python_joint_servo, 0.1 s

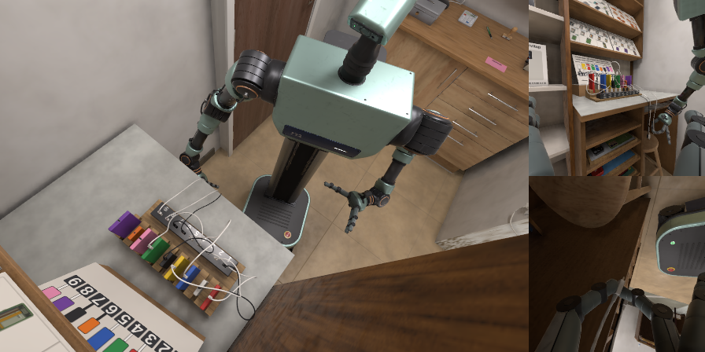R joints -21 27 46 117 -47 105, 222 -376 633, 49 49 -73, -87 34 -36, 45, tips 0 -7 143, 12 104 128, -12 8 144. L joints -54 22 95 147 -76 -60, 164 170 947, 56 -80 20, -81 -58 -5, 126, tips 0 96 132, 12 -103 128, -12 -103 128. Torso joints 807. Base. Camera 585 -99 1848, -44 -3 -90, -31 94 12
right.servo_j([-0.373, 0.465, 0.805, 2.040, -0.828, 1.839])
right.gripper.move(0.045)
right.move_thumb(0.000, -0.007, 0.143)
right.move_index(0.012, 0.104, 0.128)
right.move_middle(-0.012, 0.008, 0.144)
left.servo_j([-0.941, 0.385, 1.663, 2.562, -1.325, -1.055])
left.gripper.move(0.126)
left.move_thumb(0.000, 0.096, 0.132)
left.move_index(0.012, -0.103, 0.128)
left.move_middle(-0.012, -0.103, 0.128)
torso.move(0.807)
base.move(0.000, 0.000, 0.000)

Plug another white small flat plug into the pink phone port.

right.gripper.move(0.030)
right.move_thumb(0.000, 0.006, 0.137)
right.move_middle(-0.012, -0.006, 0.137)
